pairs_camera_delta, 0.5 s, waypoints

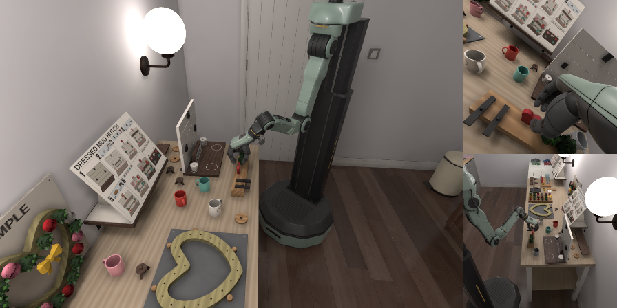R 40 34 1282, 1 82 58, -99 -8 13, 28, tips 20 32 149, 31 80 150, 8 79 150, -13 49 80. Base. Camera 896, -1 -81 -58

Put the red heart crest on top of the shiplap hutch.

position x=-1 y=+13 z=+10 rotation rx=-0.1 ry=-0.3 rz=+0.4 grip=+1 thumb thumb_x=+0 thumb_y=+1 thumb_z=+0 index index_x=+0 index_y=+0 index_z=+0 middle middle_x=+0 middle_y=+0 middle_z=+0 ring ring_x=+0 ring_y=+0 ring_z=+1 | base forward=+0 left=+0 turn_left=+0.0
